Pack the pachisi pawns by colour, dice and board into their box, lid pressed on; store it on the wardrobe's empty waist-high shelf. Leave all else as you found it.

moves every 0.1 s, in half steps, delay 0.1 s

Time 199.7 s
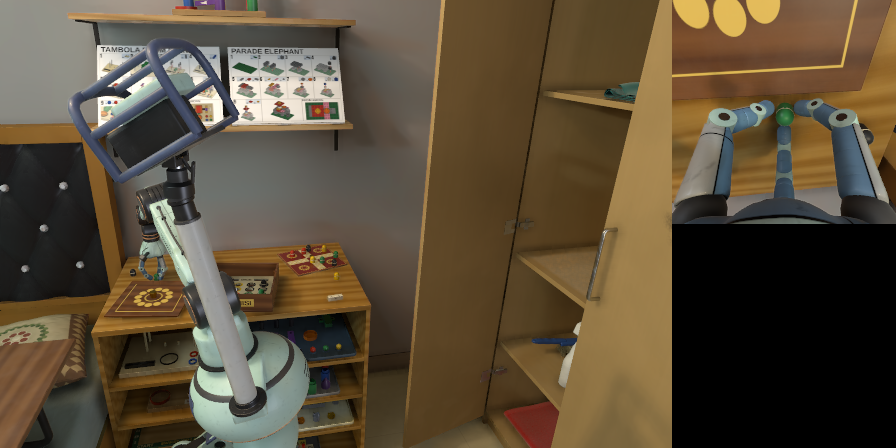C521 R332707644500600500415500552025t500480647i518510647m482511647e369610574

Rt500507497i491495496m509494496
Rt500501500i499499500m501499500
Ri499499500
R500496500t500503499i495497498m504498498
R500476500t500506497i492496496m507496496
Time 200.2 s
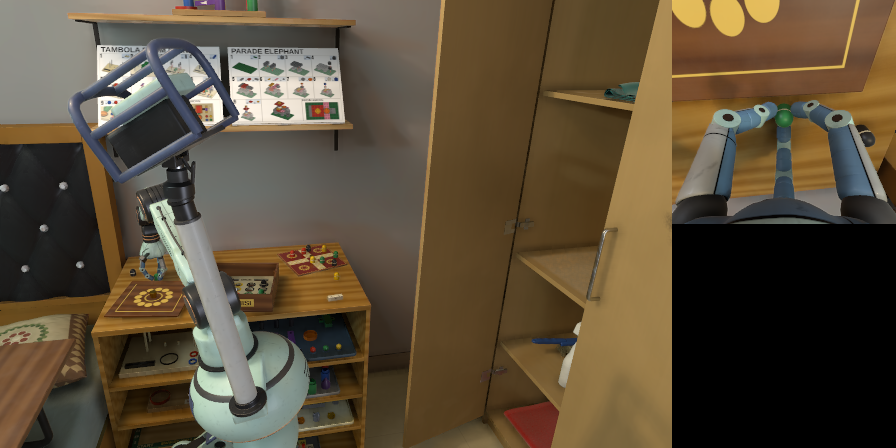C521 R332707644500600500415500552020t500482647i516509647m484509647e369610574

R504452501t500504498i495497497m505497497
R519436493t500502498i496498498m503498498
R540436483t500502499
R564446472t500504498i495497498m505498498
R584464464t500506498i493496497m508496497
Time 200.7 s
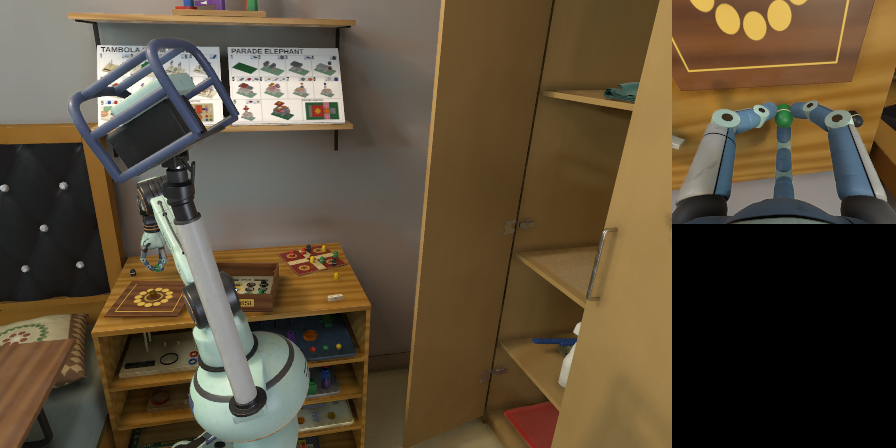C521 R337694642500600500415499552019t500482646i515509646m485508646e375597568

R594476459t500508497i491494495m509495496
R595480457t500507497
R594482459
R596484460t500505498i492496497m507496497
R594486459i493496497
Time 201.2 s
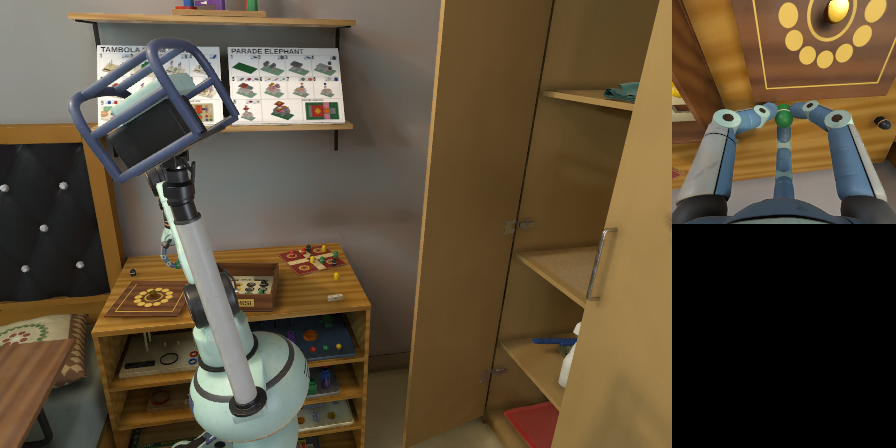C521 R360688632499600500415499552017t500483646i514508646m485508646e384583559

R596488460
R594490459i494496497m506497497
R597492458t500504498
R597494458
R597496458i495497497m505497497
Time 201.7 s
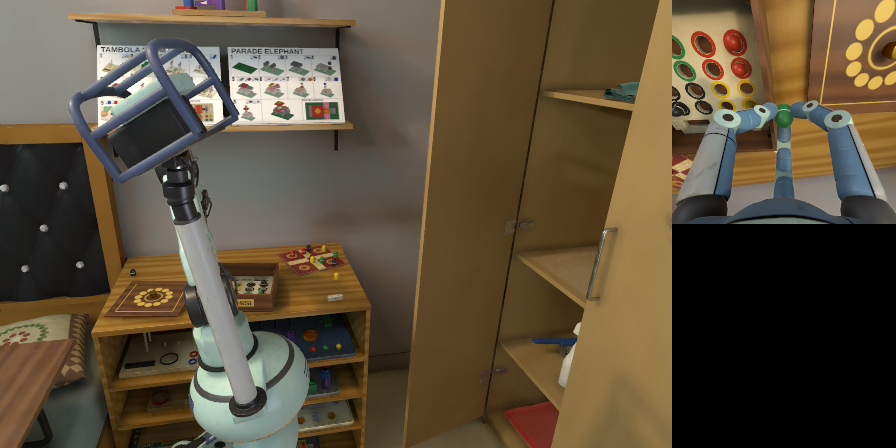C521 R386685621499600500415499552018t500483646i515508646m485508646e395573549

R596500460m505497498
R594502459t500505498i494497497
R596504460t500506498i492496497m507496497
R592508462499500497500t500506497i492495496m508495496
R572522471
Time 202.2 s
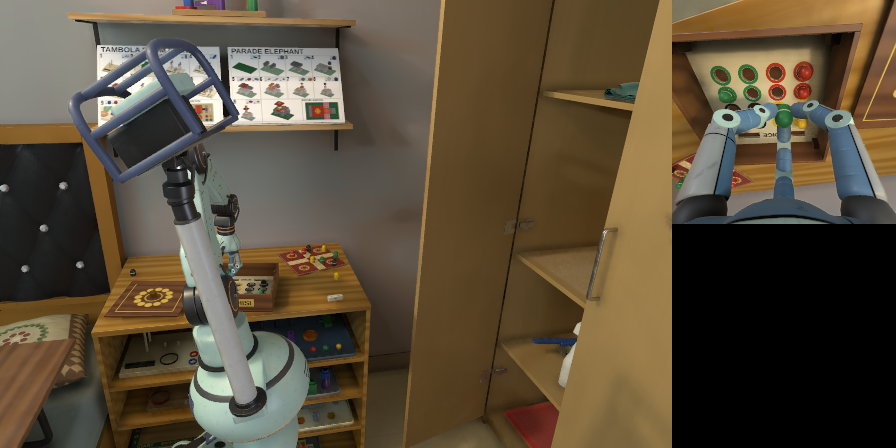C521 R412685609499600500415499552018t500483646i515508646m485508646e404568542

R549536480m507496496
R528546487
R513550494
R503550499t500507497i491495495m509495496
R500544500i490494495
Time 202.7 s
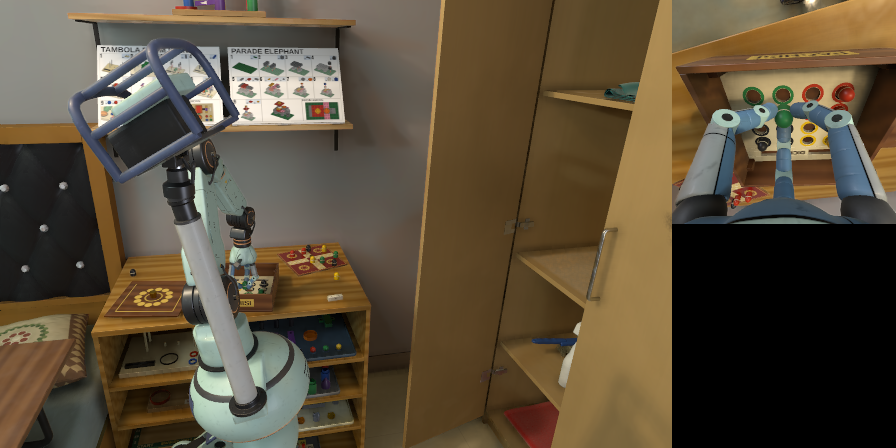C521 R424695604500600500415500552017t500483646i514508646m485508646e408569547

R500524500t500508497m510495495
R500506500
hold
R500500500
R500502500t500506497i492495496m508495496
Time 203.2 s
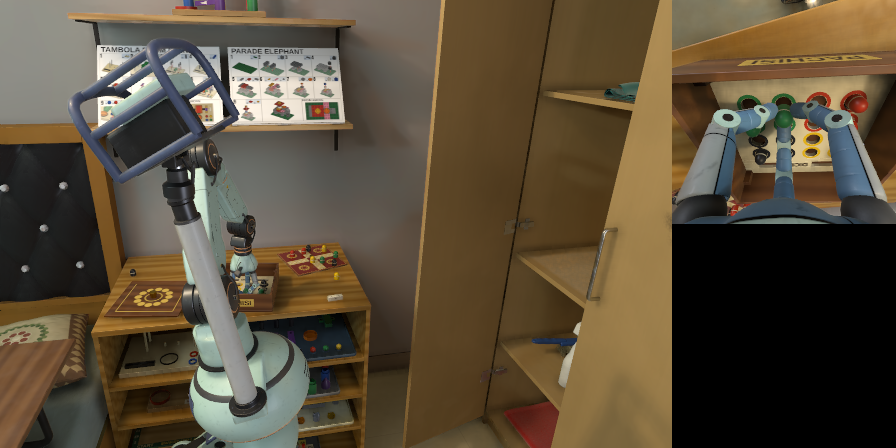C521 R424701604500600500415500552017t500483646i514508646m486508646e408571551

R500512500
R500522500t500506498m507496497
R501524498i493495497
R501518498t500505498i494496497m506497497
R500512500t500502499i498499499m502499499
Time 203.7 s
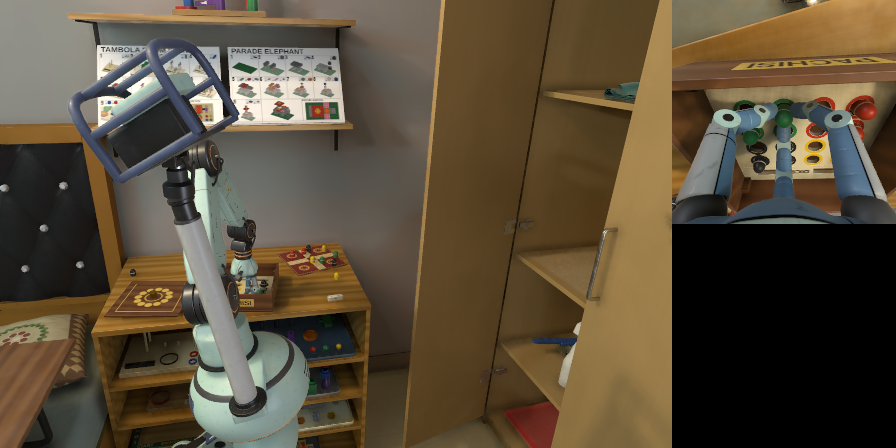C521 R425705604500600500415500552017t500483646i515508646m485508646e408572554

Rt500499500i501500500m499500500
Rt500497500i503502500m497501500
Rt500495500i504503500m496502500
hold
Rt500496500i503502500m497502500
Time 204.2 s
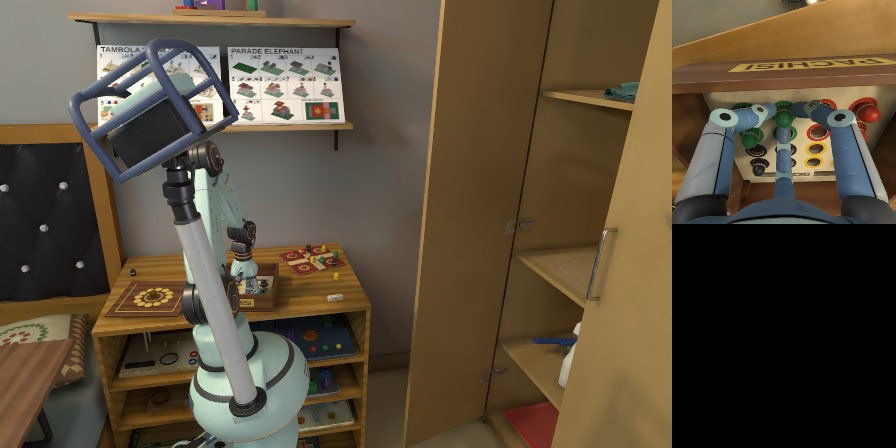C521 R424706604500600500415500552023t500481646i517510646m483509646e408573555

R500498500t500497500
R500476500t500497500i503501500m498501500
R499450502i502501501
R492430502t500499501m499501501
R481424507
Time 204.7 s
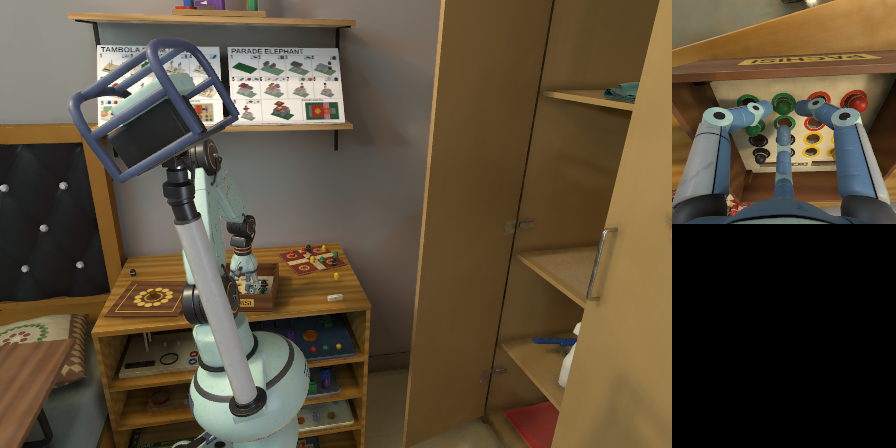C521 R424699604500600500415500552030t500476646i520511646m480511646e408571551

R454442520
R423464533502498501500
R404484540503498499500
R400494539
R401498540503498502500
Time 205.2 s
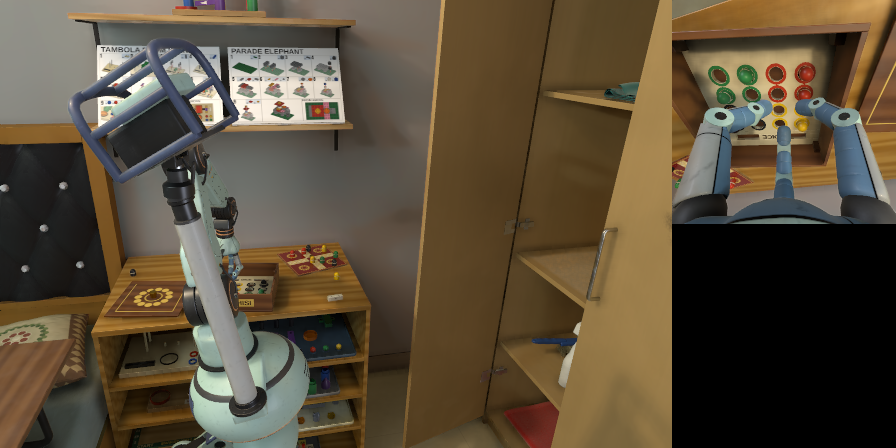C521 R407687611501600502414500551031t500476647i521512647m480512647e402569543

R400500542
R399502541503498502500
R399502541504498501500
R401504540
R401504540503498502500
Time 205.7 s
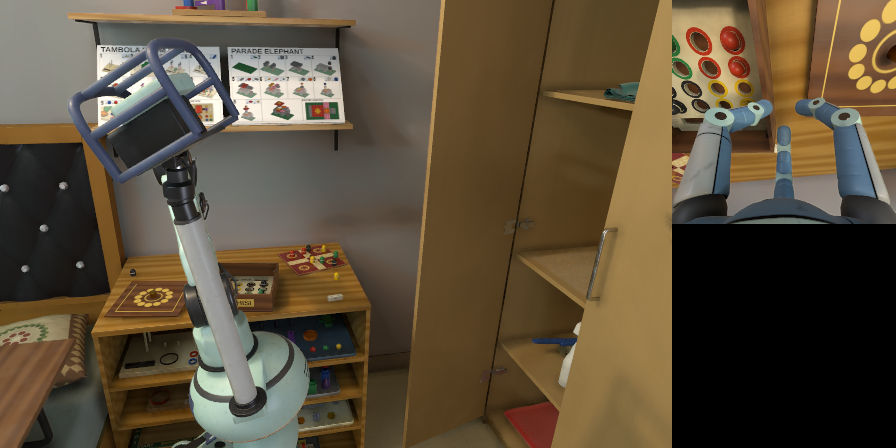C521 R380687622501600504413499550031t500476647i521512647m480512647e393574549

R400506542505498503500
R401508540
R400510539503498502500
R401510540503498502500
R401512540503498502500
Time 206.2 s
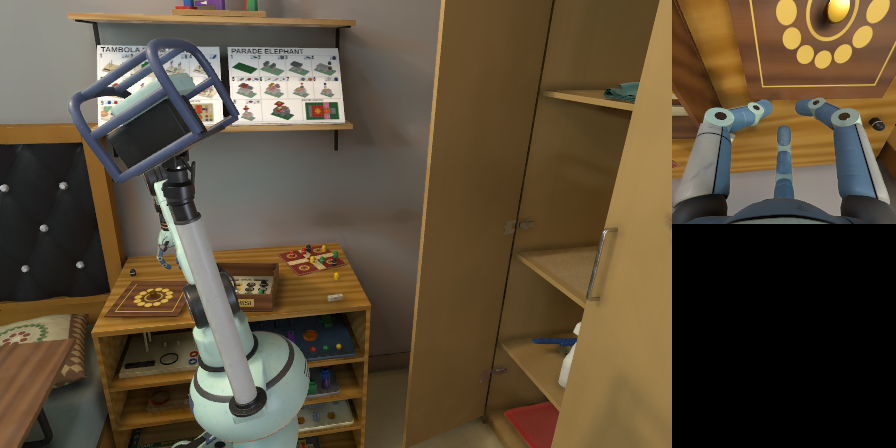C521 R353689633500600507413497549031t500476647i521512647m480512647e382583558

R401512540504498501500
R400514542504498501500
R401514540503498502500
R404516540503498502500
R404518540503498502500
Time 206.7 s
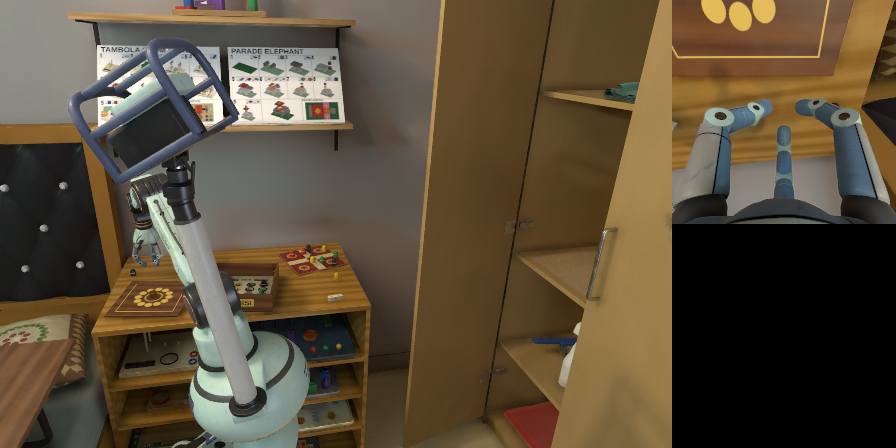C521 R326692644500600509412496547031t500476647i521512647m480512647e370600567

R411518537503498502500
R419516535503498502500
R443524525
R470534513503500502500
R487526506
